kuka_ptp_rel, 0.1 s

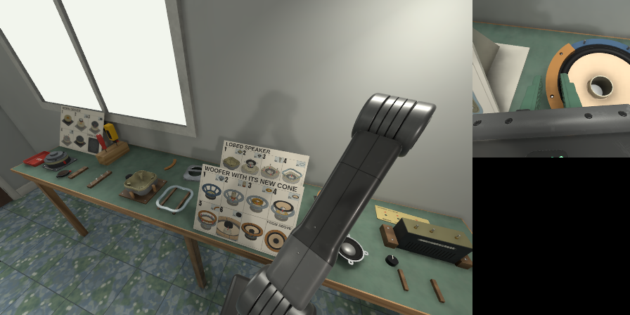R joints 28 49 95 100 31 47, 594 -140 95, 74 19 -65, 26 -97 2, 26. Torso joints 500. Base. Camera -86 28 758, 76 27 -59, 34 -94 0

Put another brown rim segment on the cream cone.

PTP_REL {A1 -0.30, A2 -1.13, A3 -0.50, A4 -4.10, A5 0.39, A6 3.58}
GRIP(31.2)
